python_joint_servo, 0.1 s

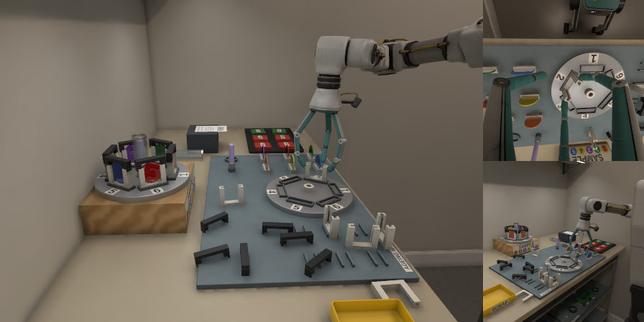R joints 59 70 -59 135 80 -91 0, 451 -271 72, 5 8 -100, 47 88 9, 76, tips 0 -47 200, 36 24 200, -36 24 199. Torso joints 318. Base. Camera 679 570 414, -2 -93 -37, -100 2 0
arm.servo_j([1.031, 1.216, -1.037, 2.351, 1.398, -1.592, -0.009])
arm.gripper.move(0.076)
arm.move_thumb(0.000, -0.047, 0.200)
arm.move_index(0.036, 0.024, 0.200)
arm.move_middle(-0.036, 0.024, 0.199)
torso.move(0.318)
base.move(0.000, 0.000, 0.000)

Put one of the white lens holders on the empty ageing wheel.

arm.servo_j([1.028, 1.222, -1.037, 2.355, 1.396, -1.590, -0.010])
arm.gripper.move(0.081)
arm.move_thumb(0.000, -0.048, 0.200)
arm.move_index(0.041, 0.025, 0.200)
arm.move_middle(-0.041, 0.024, 0.199)
